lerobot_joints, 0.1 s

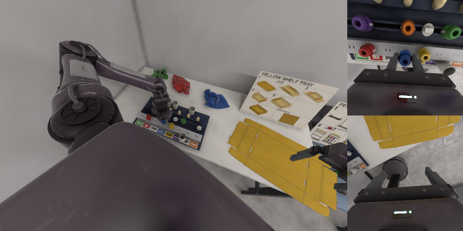R joints -45 134 48 112 -72 24 149, 452 -239 1139, 0 0 -100, 0 -100 0, 110. L joints 82 79 -118 112 -57 -15 141, 335 365 886, 0 0 -100, 36 -93 -1, 37. Torso joints 845. Base. Head 44 57. Camera 106 49 1542, 39 38 -84, 69 -72 0
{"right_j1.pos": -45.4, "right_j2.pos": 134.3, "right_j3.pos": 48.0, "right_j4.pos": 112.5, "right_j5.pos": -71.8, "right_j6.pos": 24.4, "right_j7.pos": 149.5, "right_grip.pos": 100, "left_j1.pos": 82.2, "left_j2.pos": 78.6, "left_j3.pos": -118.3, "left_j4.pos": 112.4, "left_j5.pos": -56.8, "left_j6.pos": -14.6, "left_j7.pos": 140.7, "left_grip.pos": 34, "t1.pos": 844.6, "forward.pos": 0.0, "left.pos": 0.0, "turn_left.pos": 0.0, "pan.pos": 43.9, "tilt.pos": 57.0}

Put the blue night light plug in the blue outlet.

{"right_j1.pos": -45.3, "right_j2.pos": 134.3, "right_j3.pos": 48.0, "right_j4.pos": 112.5, "right_j5.pos": -71.9, "right_j6.pos": 24.4, "right_j7.pos": 149.5, "right_grip.pos": 100, "left_j1.pos": 81.0, "left_j2.pos": 77.7, "left_j3.pos": -118.6, "left_j4.pos": 111.5, "left_j5.pos": -55.1, "left_j6.pos": -14.8, "left_j7.pos": 140.5, "left_grip.pos": 25, "t1.pos": 844.7, "forward.pos": 0.0, "left.pos": 0.1, "turn_left.pos": 0.0, "pan.pos": 43.8, "tilt.pos": 57.0}
